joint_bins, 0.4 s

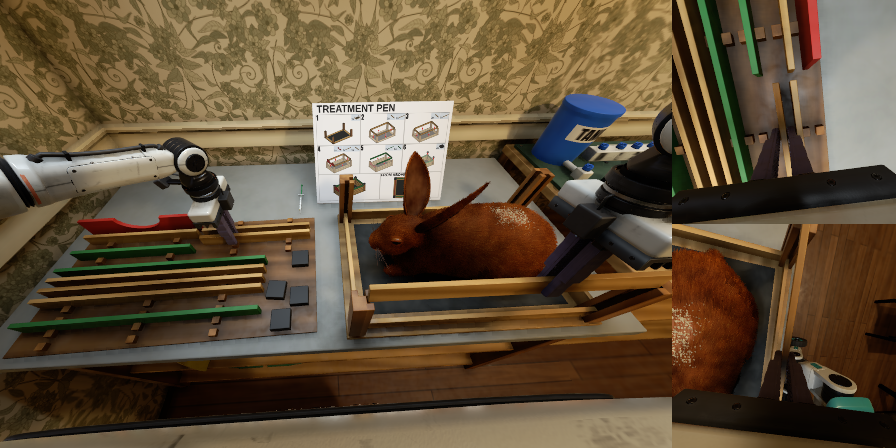R joints 127 84 -121 124 103 -101 -50, 293 -371 982, -18 0 -98, -98 0 18, 9. L joints 89 39 -109 78 93 -71 -51, 540 267 832, 1 1 -100, 100 3 1, 15. Torso joints 374. Base. Head -3 50. Camera 147 -4 1338, 64 -3 -77, -5 -100 0

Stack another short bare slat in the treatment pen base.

131 157 135 158 102 135 132 1 128 128 128 127 128 128 127 30 128 128 128 128 128 128
